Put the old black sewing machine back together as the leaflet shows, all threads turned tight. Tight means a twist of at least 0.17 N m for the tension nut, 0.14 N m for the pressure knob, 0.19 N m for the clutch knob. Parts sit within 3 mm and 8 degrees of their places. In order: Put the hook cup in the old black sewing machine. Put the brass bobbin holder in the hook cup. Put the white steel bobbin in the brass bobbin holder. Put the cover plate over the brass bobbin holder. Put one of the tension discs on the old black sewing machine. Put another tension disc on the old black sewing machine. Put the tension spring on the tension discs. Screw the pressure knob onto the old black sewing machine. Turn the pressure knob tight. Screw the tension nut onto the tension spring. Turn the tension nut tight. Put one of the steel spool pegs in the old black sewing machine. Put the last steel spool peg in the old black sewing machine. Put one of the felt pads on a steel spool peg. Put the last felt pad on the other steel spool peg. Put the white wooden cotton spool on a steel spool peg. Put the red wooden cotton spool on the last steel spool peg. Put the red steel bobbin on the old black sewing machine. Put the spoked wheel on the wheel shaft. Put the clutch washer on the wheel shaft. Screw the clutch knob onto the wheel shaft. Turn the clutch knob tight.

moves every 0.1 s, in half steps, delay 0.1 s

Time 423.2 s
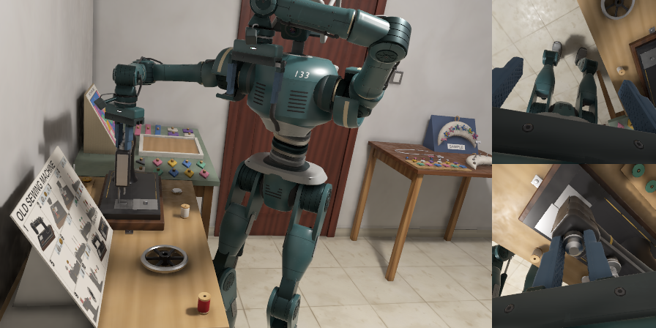C519 R418600554500600500413500549024e412551630 L506540505500600501412500547110e581497500

R500500500500610500500
R500500500500608500500
R500500500500608500500
R500500500498610499500
R501500498498610499500
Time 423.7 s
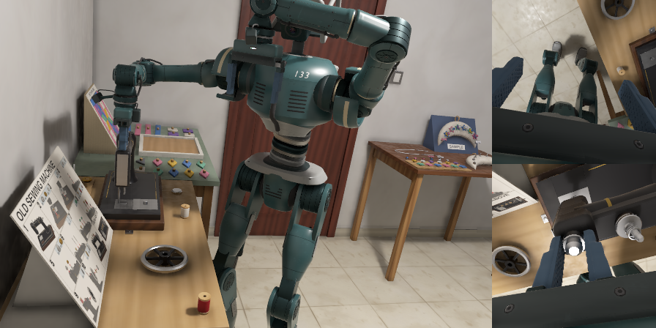C519 R418600554500600500496500600024e412551629 L506540505500600501412500547110e581497500

R501500498500608500500
R501500498500608500500
R501500498498610499500
R501500498498608499500e499494502
R501500498500608500500
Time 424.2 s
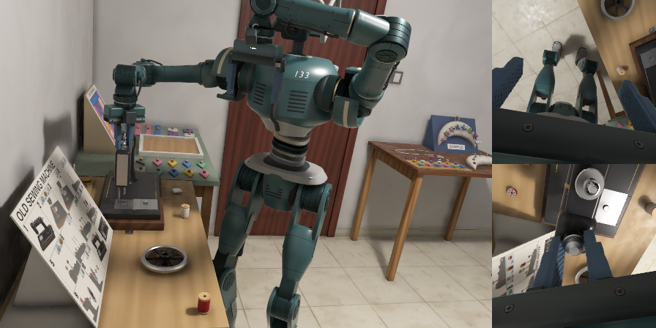C519 R418600554500600500583500556024e413552629 L506540505500600500412500547110e581497500

R501500498500608500500
R501500498498610499500
R501500498498610501500
R501500498500610500500
R500500500500608500500
